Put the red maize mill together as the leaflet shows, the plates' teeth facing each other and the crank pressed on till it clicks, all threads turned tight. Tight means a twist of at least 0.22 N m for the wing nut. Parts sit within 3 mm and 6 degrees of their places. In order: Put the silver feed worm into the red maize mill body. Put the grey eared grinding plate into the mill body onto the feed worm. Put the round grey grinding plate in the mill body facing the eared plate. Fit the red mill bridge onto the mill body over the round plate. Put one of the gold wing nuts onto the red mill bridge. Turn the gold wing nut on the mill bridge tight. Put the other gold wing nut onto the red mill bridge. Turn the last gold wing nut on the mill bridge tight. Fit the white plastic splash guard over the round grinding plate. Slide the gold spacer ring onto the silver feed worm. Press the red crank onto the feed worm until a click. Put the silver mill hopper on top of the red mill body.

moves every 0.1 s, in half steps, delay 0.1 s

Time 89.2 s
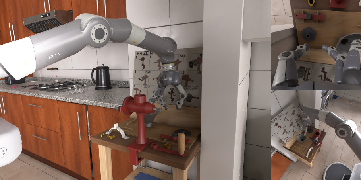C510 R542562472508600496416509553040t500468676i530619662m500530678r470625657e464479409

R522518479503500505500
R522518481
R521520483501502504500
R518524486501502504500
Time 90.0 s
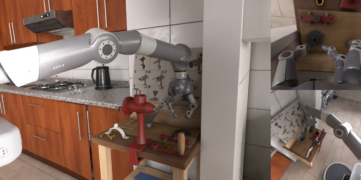C510 R550571465502600499416502554040t500468676i530619662m500530678r470625657e471492407

R505532497
R502532499502500501500
R502530501r500501499
R499528502498500499500
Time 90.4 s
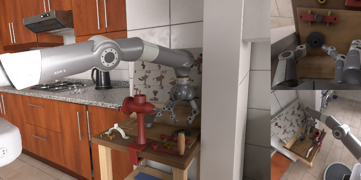C510 R552578464500600501416500555040t500468676i530619662m500530678r470628654e472497407

R499520504
R499506502
R500500500
Rr500499500
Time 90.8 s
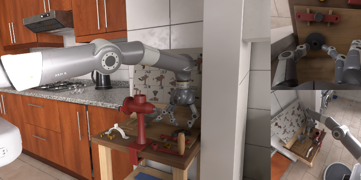C510 R552582465499600500416499555040t500468676i530619662m500530678r470627655e473499407

hold
hold
Rr500502498
Rr500505496
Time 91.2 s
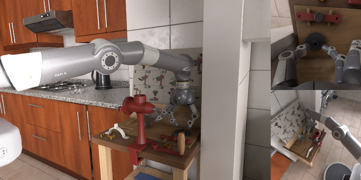C510 R552582465500600500416500555040t500468676i530619662m500530678r470622659e473499407

hold
Rr500505495
Rr500502498
R500506500r500500499
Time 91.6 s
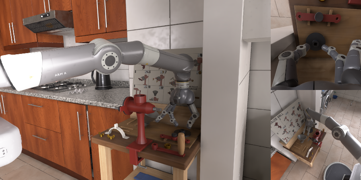C510 R552582465500600500416500555040t500468676i530619662m500530678r470625656e473499407

R500514500r500499500
R500520500r500499501
R498520499r500498502
R498516499i500500499r500500501
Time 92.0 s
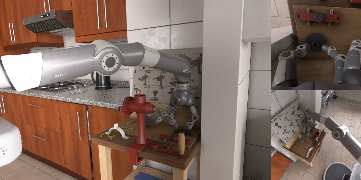C510 R552585465500600500416500555040t500468676i530618662m500530678r470625656e473501407

R500512500i500505496
R502510501i500503497
hold
R500502500i500505496
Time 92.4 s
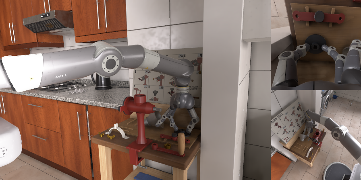C510 R552588465500600500416500555040t500468676i530618663m500530678r470625657e473502407

Rt500502500i500507494m500498500
Rt500510500m500489500
Rt500512500m500488500
Rt500508500m500493500
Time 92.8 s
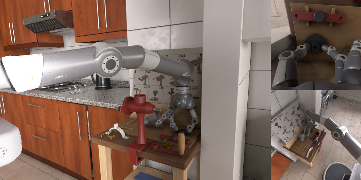C510 R552588465500600500416500555036t500469676i530622660m500528678r470625657e473502407

Rt500509497i500500499m500487495r500498501
Rt500519492i500497503m500471486r500495504
Rt500529486i500493506m500457475r500492507
Ri500492506m500458476r500492506
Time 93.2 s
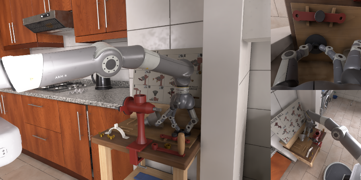C510 R552588465500600500416500555022t500476675i530621661m500521677r470622659e473502407

Rt500529486i500491506m500457476r500492506
Ri500493505r500492506
Ri500492505r500492505
Ri500492505r500492505
